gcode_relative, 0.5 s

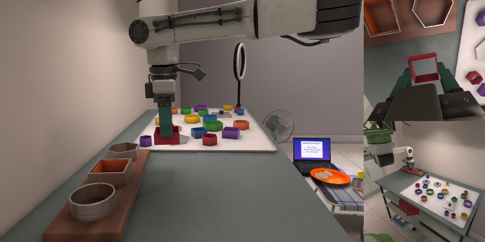R 710 295 116, 0 -1 -100, 32 -95 1, 61. Base. Camera 487 877 289, 29 -93 -25, -96 -29 -3

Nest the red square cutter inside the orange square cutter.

G91 G1 X72.0 Y86.8 Z-2.4 A0.0 B0.2 C-1.6 S55.5
